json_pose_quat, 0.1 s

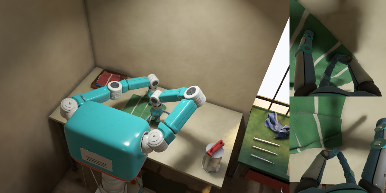R 388 -136 56, 0 -1 -100, -62 -79 1, 0, tips 0 -5 124, 96 0 108, 0 5 124, -96 0 108. L 566 -31 12, -1 0 -100, 100 0 -1, 0, tips 0 0 122, 76 0 122, 0 -7 123, -76 0 122. Base. Camera -716 -554 1460, 64 29 -71, 41 -91 0
{"right": {"position": [0.388, -0.136, 0.056], "rotation": [0.004, 0.945, -0.326, 0.003], "gripper": 0.000, "thumb": [0.000, -0.005, 0.124], "index": [0.096, 0.000, 0.108], "middle": [0.000, 0.005, 0.124], "ring": [-0.096, 0.000, 0.108]}, "left": {"position": [0.566, -0.031, 0.012], "rotation": [0.002, -0.707, -0.707, 0.004], "gripper": 0.000, "thumb": [0.000, 0.000, 0.122], "index": [0.076, 0.000, 0.122], "middle": [0.000, -0.007, 0.123], "ring": [-0.076, 0.000, 0.122]}, "base": [0.000, 0.000, 0.000]}

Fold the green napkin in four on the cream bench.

{"right": {"position": [0.389, -0.136, 0.052], "rotation": [0.004, 0.951, -0.309, 0.002], "thumb": [0.000, 0.006, 0.117], "index": [0.092, 0.000, 0.112], "middle": [0.000, -0.011, 0.113], "ring": [-0.092, 0.000, 0.112]}, "left": {"position": [0.566, -0.030, 0.009], "rotation": [0.002, -0.707, -0.708, 0.004], "thumb": [0.000, -0.020, 0.107], "middle": [0.000, 0.023, 0.099]}}
